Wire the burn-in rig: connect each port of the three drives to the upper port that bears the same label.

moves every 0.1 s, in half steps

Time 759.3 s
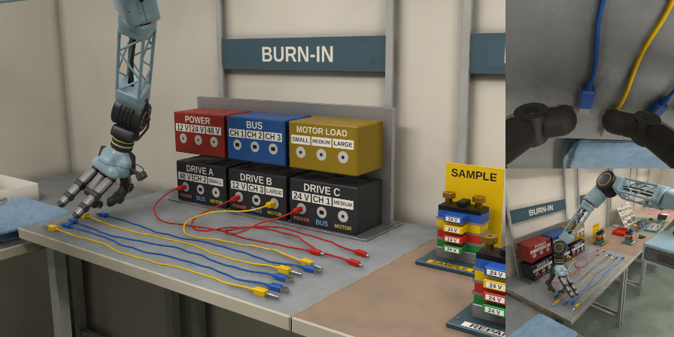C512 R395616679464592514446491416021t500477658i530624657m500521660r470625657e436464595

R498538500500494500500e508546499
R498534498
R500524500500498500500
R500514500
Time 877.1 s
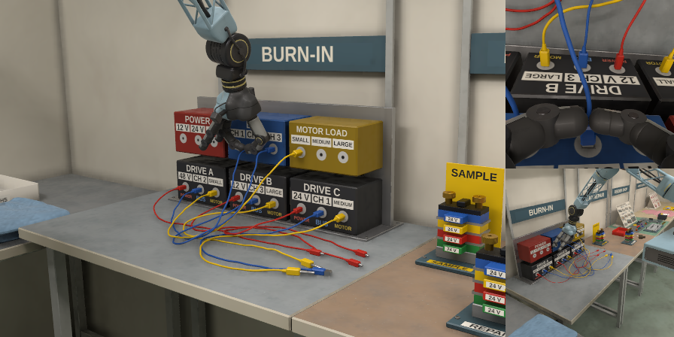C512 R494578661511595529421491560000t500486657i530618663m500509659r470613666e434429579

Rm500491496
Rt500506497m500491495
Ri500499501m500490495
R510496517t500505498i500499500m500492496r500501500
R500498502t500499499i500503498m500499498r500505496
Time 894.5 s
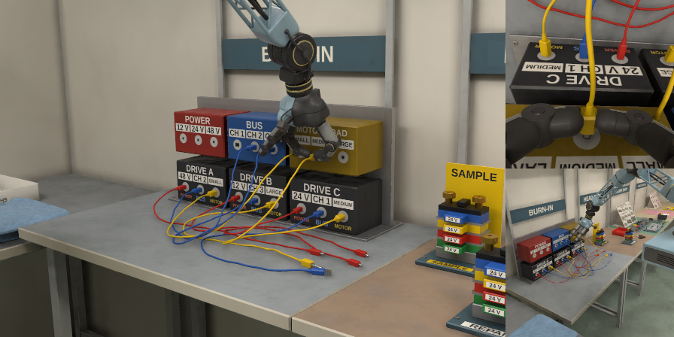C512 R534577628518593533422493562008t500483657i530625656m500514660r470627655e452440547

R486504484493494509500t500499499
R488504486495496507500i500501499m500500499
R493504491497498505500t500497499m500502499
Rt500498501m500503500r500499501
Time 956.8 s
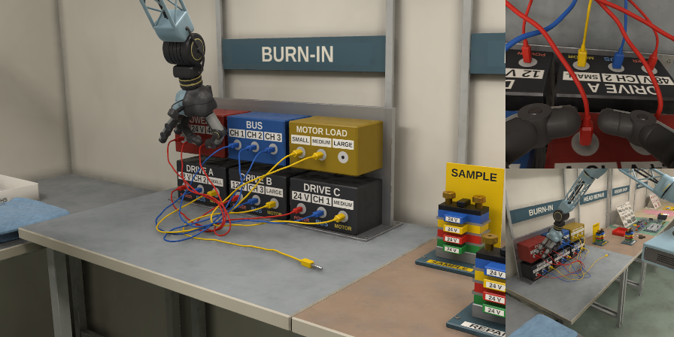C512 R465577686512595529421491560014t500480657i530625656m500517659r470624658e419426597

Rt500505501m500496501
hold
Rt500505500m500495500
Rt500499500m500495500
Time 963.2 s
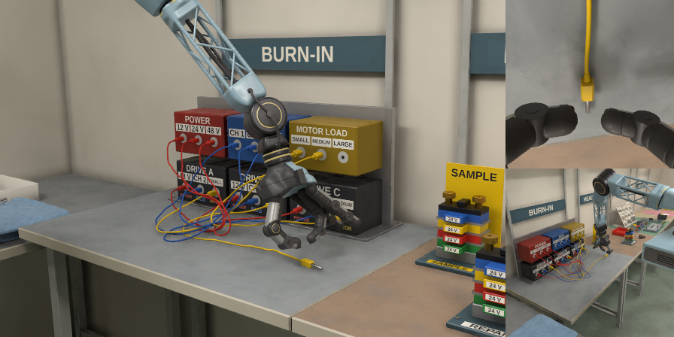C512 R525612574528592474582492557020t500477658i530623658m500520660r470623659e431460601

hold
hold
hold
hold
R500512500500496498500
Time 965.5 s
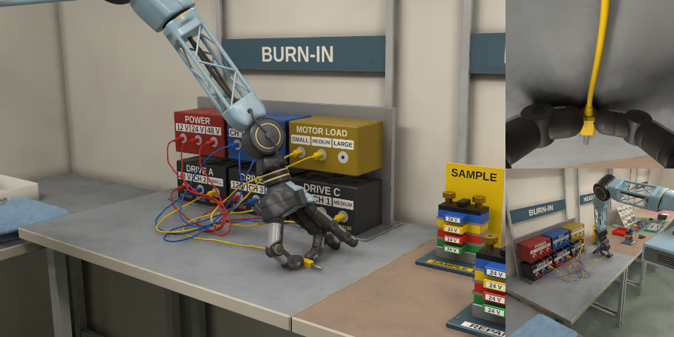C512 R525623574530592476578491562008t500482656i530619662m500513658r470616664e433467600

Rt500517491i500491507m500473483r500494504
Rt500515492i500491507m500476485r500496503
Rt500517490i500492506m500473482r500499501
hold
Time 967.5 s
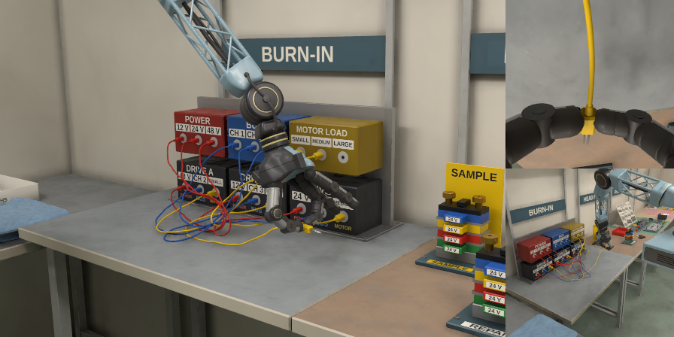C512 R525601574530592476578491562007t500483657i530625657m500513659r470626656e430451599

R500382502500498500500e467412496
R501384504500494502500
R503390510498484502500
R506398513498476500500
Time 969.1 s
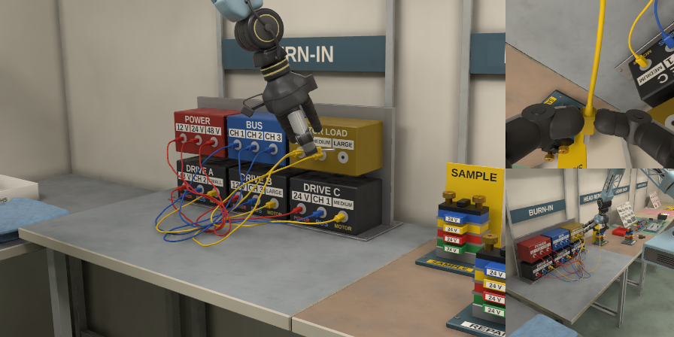C512 R530566591538592508498493600007t500483657i530625657m500513659r470626656e431413565

R509500521500460502500
R509500523500460500500
R510502525502460500500
R509502521502460500500
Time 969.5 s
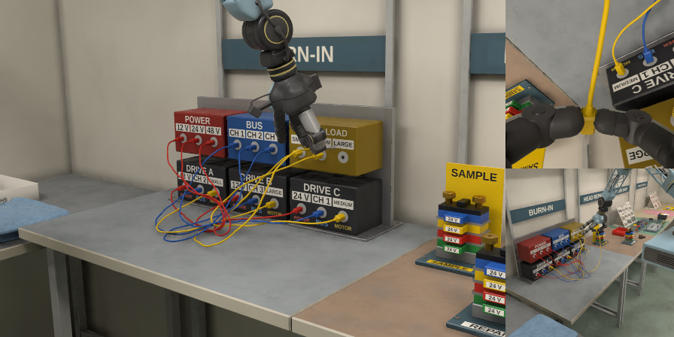C512 R532566595534592516473493596007t500483657i530625657m500513659r470626656e438415552

R509502521502460500500
R509504523500460500500
R509504523500460500500e530534443
R509506523500460502500e529538446
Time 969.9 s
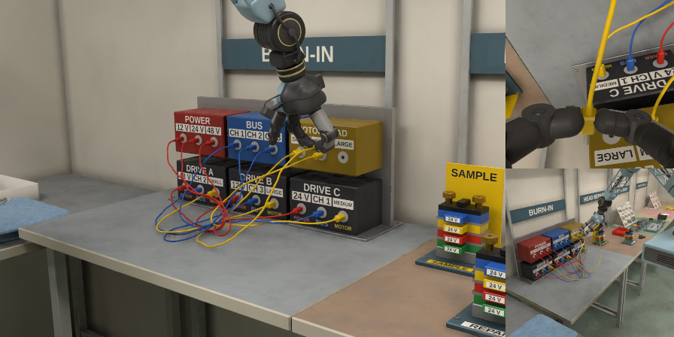C512 R534567601527593526443494582007t500483657i530625657m500513659r470626656e444420540

R509510521502462502500e529542449
R511516523502466500500e530546457
R513528524502472500500
R518540528502480500500
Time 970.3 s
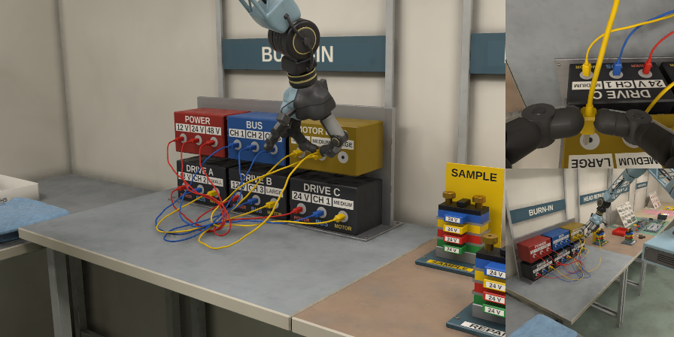C512 R536571606520592532426493567007t500483657i530625657m500513659r470626656e450430532

R518540526500490500500
R515532520500496500500
R508516513
hold
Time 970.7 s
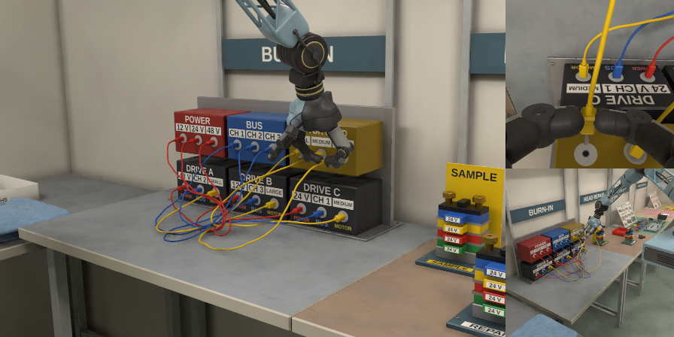C512 R539577610519592533424493565007t500483657i530625657m500513659r470626656e454439533

hold
hold
hold
R505498505
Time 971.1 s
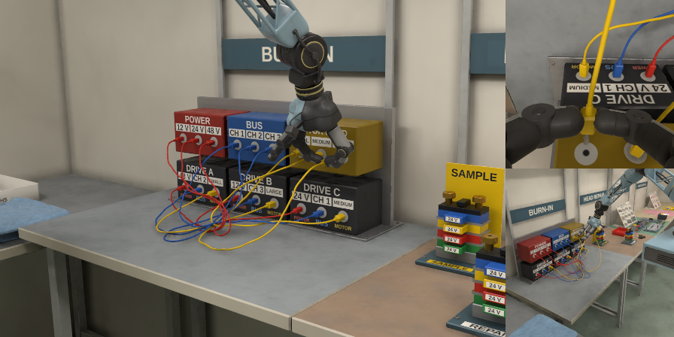C512 R539577609519592533424493565007t500483657i530625657m500513659r470626656e453439533

R510498513
R513500518
R513502518
R514500516
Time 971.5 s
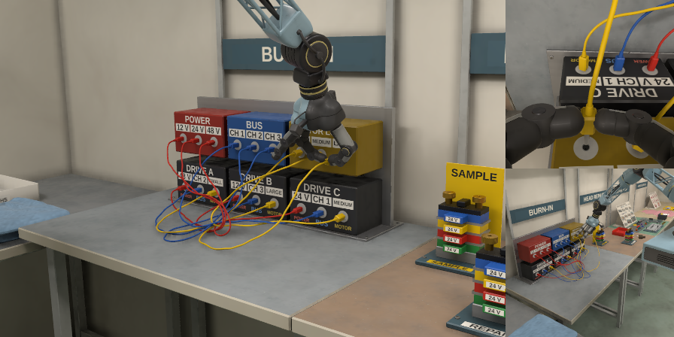C512 R542577613519592533424493565007t500483657i530625657m500513659r470626656e454441536

R514498516500498500500
R515498518
R514500516500498500500
R514500514500496498500
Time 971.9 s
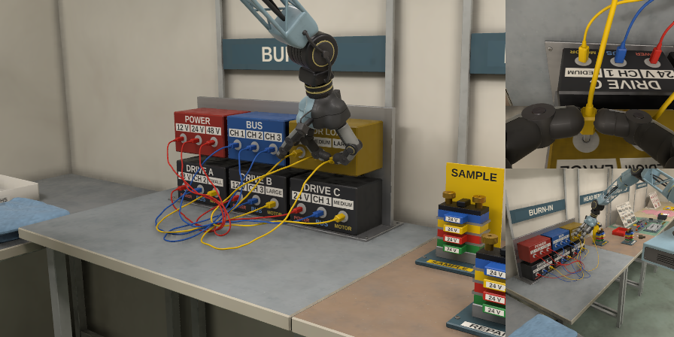C512 R545577616519593533423493564007t500483657i530625657m500514659r470626656e455445538

R514500512
R509498509500498500500
hold
hold
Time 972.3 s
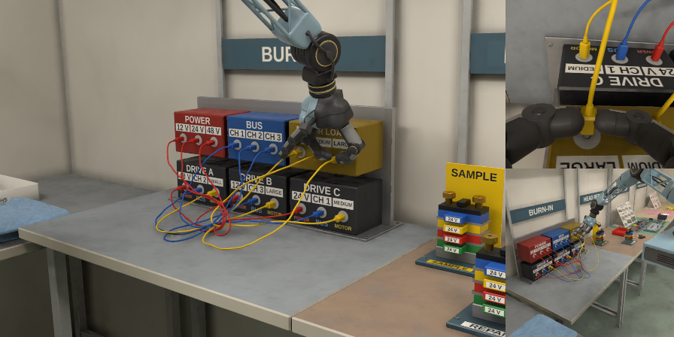C512 R546577617518593533422493562007t500483657i530625657m500514659r470626656e455447539

Rt500513493i500497503m500479487
R500500498t500504498i500499501m500492497
R493500493498498502500t500499500i500500499m500499500
R488500488495496507500i500501499m500501500
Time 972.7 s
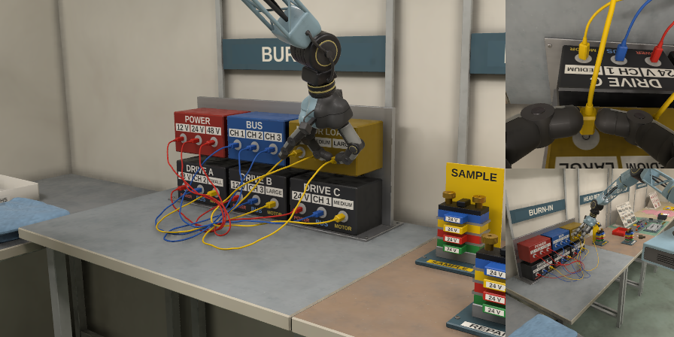C512 R545577617517593533422493562010t500482657i530623658m500515660r470626656e455446539

R486502486493494509500t500499499
R488504488495496507500m500500499
R493504493497498505500t500497499m500502499
Rt500498501m500503500
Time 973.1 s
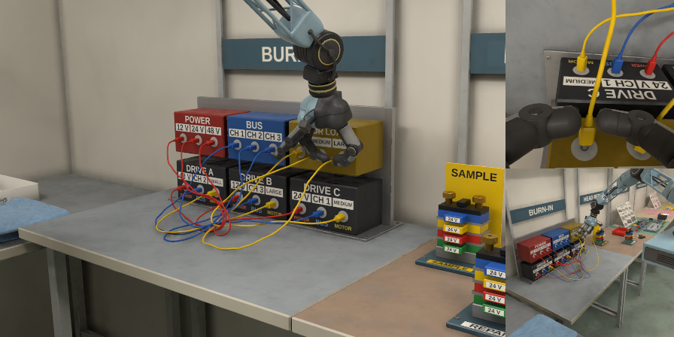C512 R543577615512595530421491560013t500480656i530625657m500516659r470626656e456447539

Rr500499501
hold
Rt500502501m500499501
Rt500506501m500496501
hold
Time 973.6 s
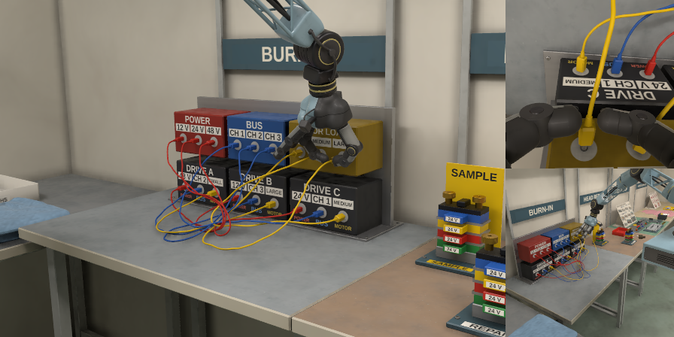C512 R543577615512595530421491560013t500481658i530625657m500517660r470625657e456447539

Rt500505500m500495500
Rt500499500m500494500
Rm500494500
R498500500t500504497i500499501m500494496r500499501
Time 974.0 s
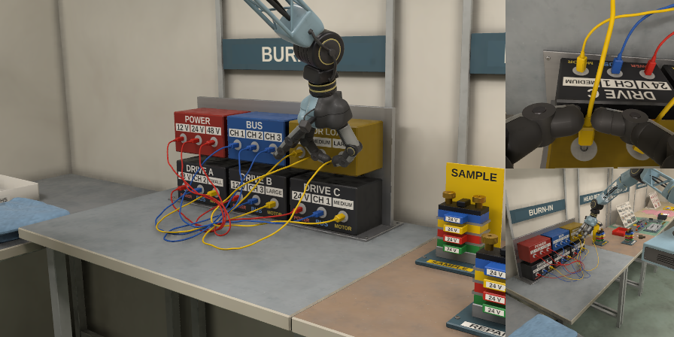C512 R543577615512595530421491560005t500482659i530625657m500511661r470625657e456447539

Rt500513493i500494505m500484489r500494505
Rt500520488i500493506m500475481r500493506
Rt500520487i500492506m500474481r500493506
Rt500520487i500492506m500475483r500492506
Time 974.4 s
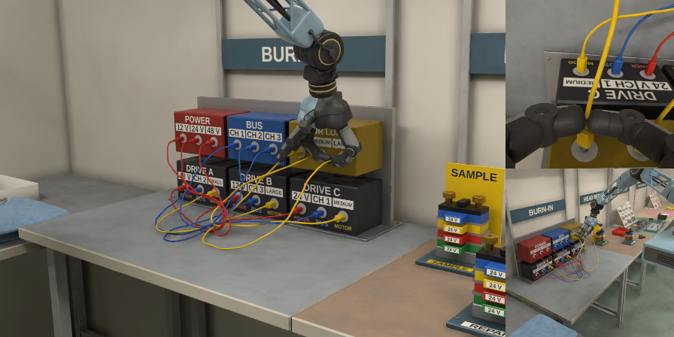C512 R543578614512595530421491560000t500485658i530618662m500508657r470619662e456447539

R503498504i500492506r500492506
R507496509i500492505m500475483r500492506
R510496515i500492505r500492505
R513494518t500520487i500492505r500492505
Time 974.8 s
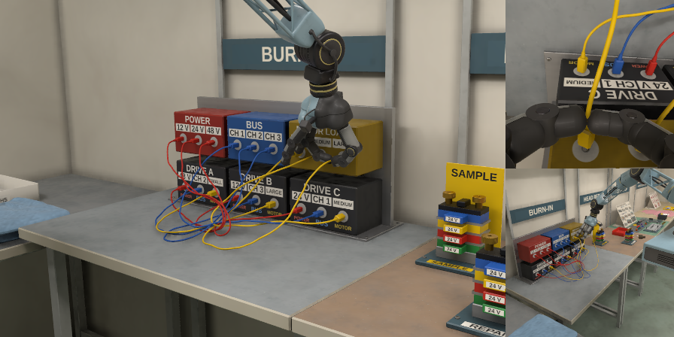C512 R543578615512595529421491561000t500485658i530607670m500508658r470608670e456448539

R517494522i500492505r500493504
R519494524i500492505r500493504
R522494527
R525494533
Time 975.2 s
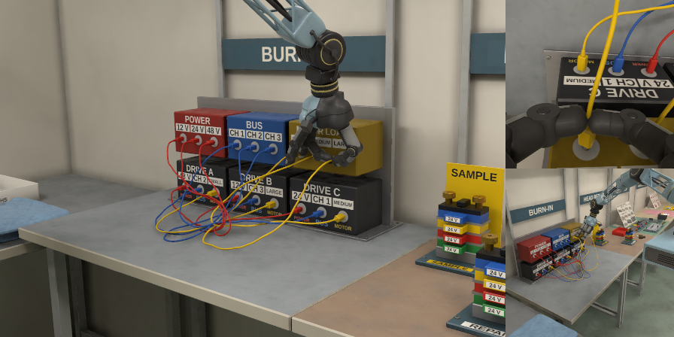C512 R544578615512595529421491561000t500486658i530599675m500509658r470601674e456449540

Rr500497501
hold
R512494512t500520486m500473482r500497501
Rr500495502
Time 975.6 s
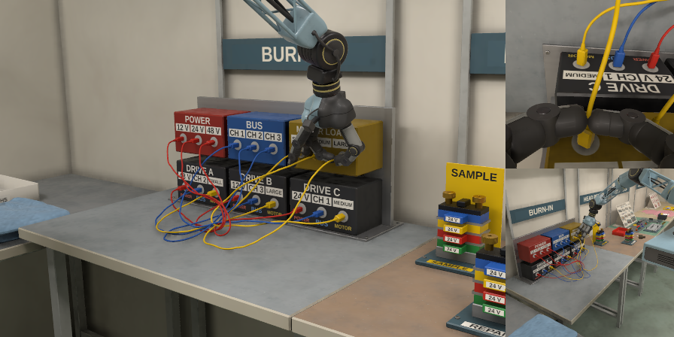C512 R545578617512595530421491561000t500486659i530598675m500508658r470598675e456450542

hold
Rt500519486i500500499m500474482
R505496507t500513490i500507496m500482488r500505498
R500498500t500501497i500519488m500499498r500518490
R500498500t500492500i500521486m500511502r500523485
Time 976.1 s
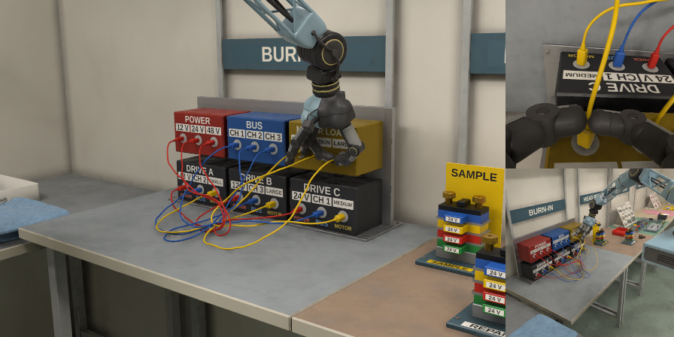C512 R545578617513595530421491561001t500485658i530610669m500510658r470602673e456450541

R498496498t500490501i500519486m500513503r500523484
R491480495t500489501m500513503r500524482
R482464484t500495499m500507501
R469448464t500499499m500501500r500503497
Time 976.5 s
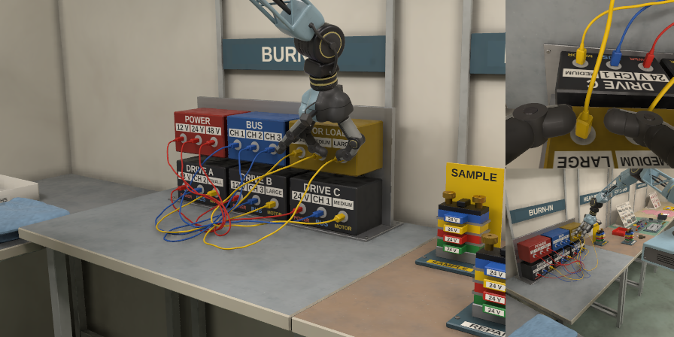C512 R544574616512595530421491560023t500476659i530624658m500523661r470624658e455445539

R454444448i500501499r500502498
R445438435
R438440430
R437446426
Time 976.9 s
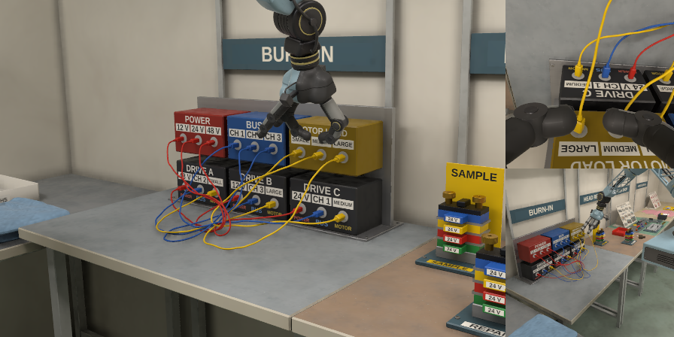C512 R533562604513595530421492560022t500477658i530624657m500521660r470623659e449427528

R439454428
R447462437
R454468448
R462476459
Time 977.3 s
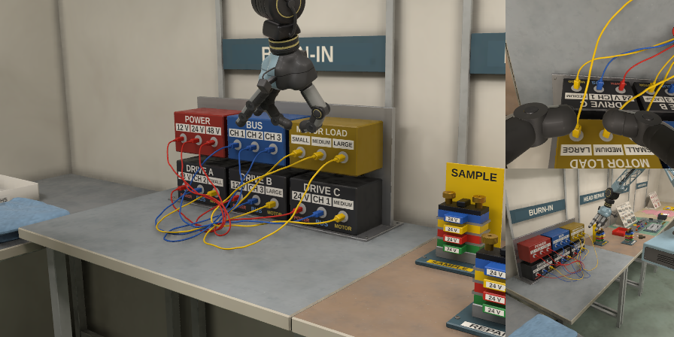C512 R521553590513595530421492560022t500477658i530625657m500521660r470623659e441413517

R471482468
R483490482
R495496493
hold
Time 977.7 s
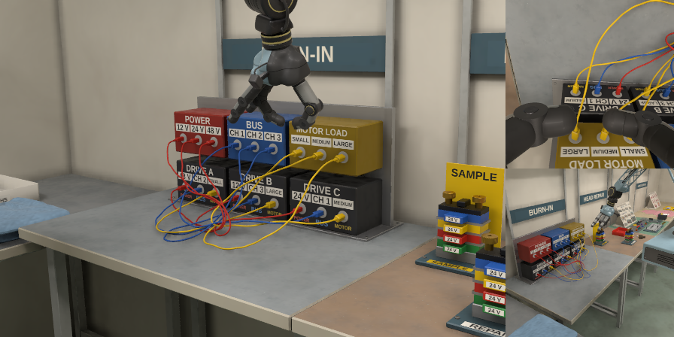C512 R518551586512595530421491560021t500477658i530625657m500521660r470623659e438410514

hold
hold
hold
hold
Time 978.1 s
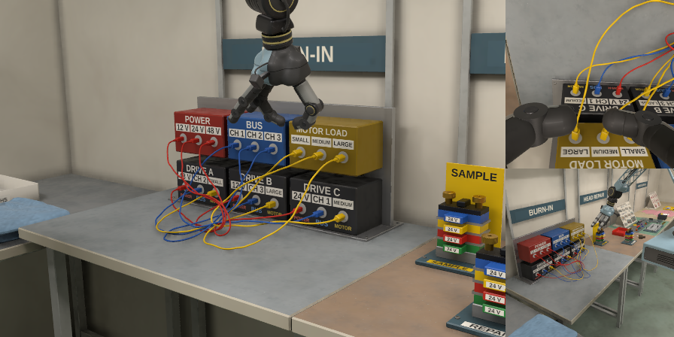C512 R518551586512595530421491560021t500477658i530625657m500521660r470623659e438410514

hold
hold
hold
hold
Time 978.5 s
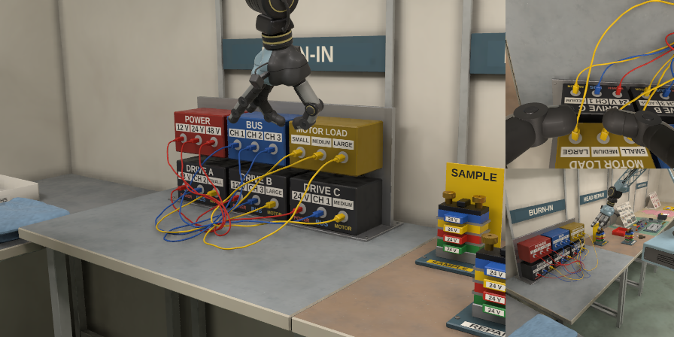C512 R518551586512595530421491560021t500477658i530625657m500521660r470623659e438410514

done
